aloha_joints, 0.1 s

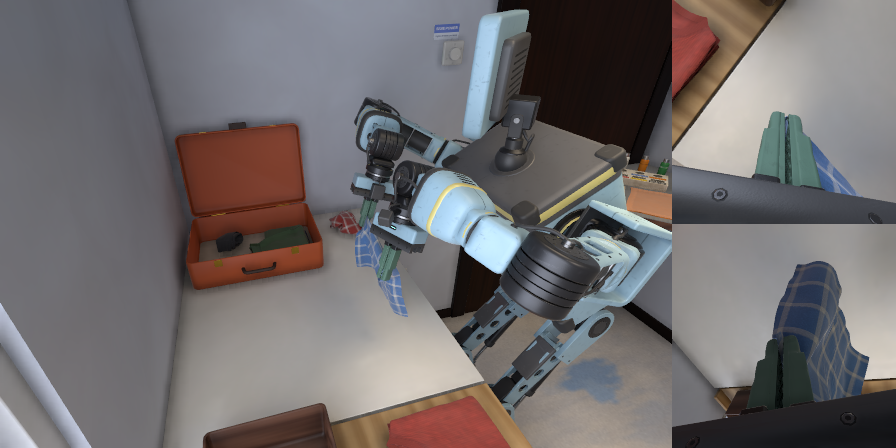R joints 149 37 -96 120 99 -81 1, 454 -108 270, 31 11 -94, -94 15 -29, 2. L joints 142 29 -90 113 90 -100 -73, 485 117 272, 36 16 -92, 42 -91 1, 2. Torso joints 370. Base. Camera 734 720 773, -21 -84 -50, -97 26 -3
[2.480, 0.503, -1.565, 1.966, 1.579, -1.738, -1.275, 0.02, 2.604, 0.653, -1.667, 2.101, 1.733, -1.408, 0.019, 0.02, 0.370, 0.000, 0.000, 0.000]

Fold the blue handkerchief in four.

[2.424, 0.507, -1.592, 1.915, 1.535, -1.704, -1.313, 0.00, 2.552, 0.627, -1.705, 2.074, 1.652, -1.383, 0.021, 0.00, 0.370, 0.000, 0.000, 0.000]
